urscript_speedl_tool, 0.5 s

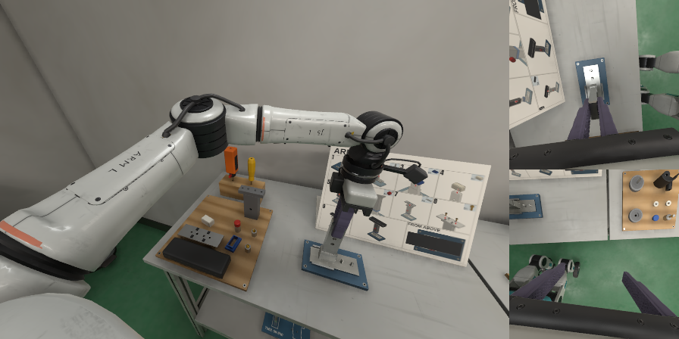R 461 227 -37, 0 100 0, 87 0 -49, 128. L 212 360 289, 0 100 0, -31 0 -95, 16. Base. Head 30 32. Camera 498, 0 53 85, 100 0 0

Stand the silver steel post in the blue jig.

speedl(in_tool([0.000, 0.000, 0.000, 0.00, 0.00, 0.00]), a=5) # right
rq_move(0) # right
speedl(in_tool([0.000, 0.001, 0.004, 0.00, 0.00, 0.00]), a=5) # left
rq_move(184) # left
set_base([0.000, 0.000, 0.000])
set_head([0.00, 0.00])
